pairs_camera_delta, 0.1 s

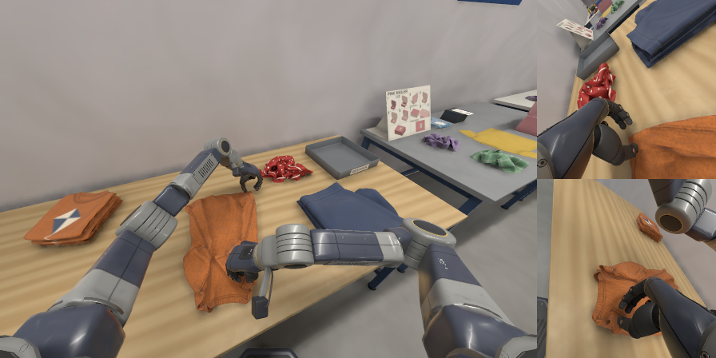R -65 265 483, 0 76 65, -94 -22 26, 10, tips 15 34 125, 24 59 125, 7 59 126, -10 40 66, -21 39 60. L -75 40 761, -6 78 62, -88 25 -40, 33, tips 15 -23 125, 24 -71 126, 6 -71 125, -10 -40 66, -22 -39 60. Base. Head 0 40. Camera 1386, 0 -76 -65

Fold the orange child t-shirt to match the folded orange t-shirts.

R: position x=+0 y=+16 z=+12 rotation rx=+0.0 ry=-0.1 rz=+0.0 thumb thumb_x=+0 thumb_y=+0 thumb_z=+0 index index_x=+0 index_y=+0 index_z=+0 middle middle_x=+0 middle_y=+0 middle_z=+0 ring ring_x=+0 ring_y=+0 ring_z=+0 little little_x=+0 little_y=+0 little_z=+0 | L: position x=+2 y=+13 z=+11 rotation rx=+0.0 ry=+0.0 rz=+0.0 grip=+1 thumb thumb_x=+0 thumb_y=+0 thumb_z=+0 index index_x=+0 index_y=+0 index_z=+0 middle middle_x=+0 middle_y=-1 middle_z=+0 ring ring_x=+0 ring_y=+0 ring_z=+0 little little_x=+0 little_y=+0 little_z=+0 | base forward=+0 left=+0 turn_left=+0.0
